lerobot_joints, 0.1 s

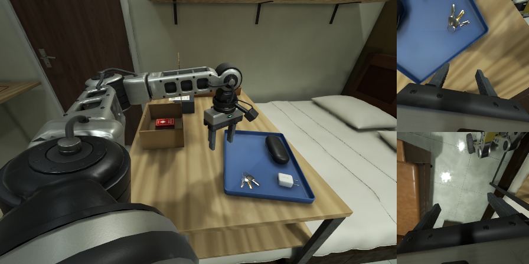R joints 20 113 -5 131 -62 88 -145, 275 -345 1063, 0 0 -100, 0 100 0, 110. L joints 78 79 -73 107 -92 95 -64, 392 399 961, 1 1 -100, -100 2 -1, 62. Torso joints 401. Base. Head 57 34. Camera 89 74 1293, 46 69 -56, 83 -55 0
{"right_j1.pos": 20.4, "right_j2.pos": 113.5, "right_j3.pos": -4.7, "right_j4.pos": 130.6, "right_j5.pos": -62.4, "right_j6.pos": 88.1, "right_j7.pos": -145.0, "right_grip.pos": 100, "left_j1.pos": 77.8, "left_j2.pos": 78.8, "left_j3.pos": -73.4, "left_j4.pos": 106.5, "left_j5.pos": -91.7, "left_j6.pos": 95.0, "left_j7.pos": -64.2, "left_grip.pos": 57, "t1.pos": 400.9, "forward.pos": 0.0, "left.pos": 0.0, "turn_left.pos": 0.0, "pan.pos": 56.6, "tilt.pos": 33.8}

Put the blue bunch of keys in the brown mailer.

{"right_j1.pos": 20.4, "right_j2.pos": 113.6, "right_j3.pos": -4.3, "right_j4.pos": 130.4, "right_j5.pos": -62.1, "right_j6.pos": 88.3, "right_j7.pos": -145.1, "right_grip.pos": 100, "left_j1.pos": 81.5, "left_j2.pos": 69.5, "left_j3.pos": -78.0, "left_j4.pos": 104.1, "left_j5.pos": -92.6, "left_j6.pos": 94.4, "left_j7.pos": -75.3, "left_grip.pos": 57, "t1.pos": 398.8, "forward.pos": 0.1, "left.pos": 0.0, "turn_left.pos": 0.0, "pan.pos": 56.5, "tilt.pos": 33.8}
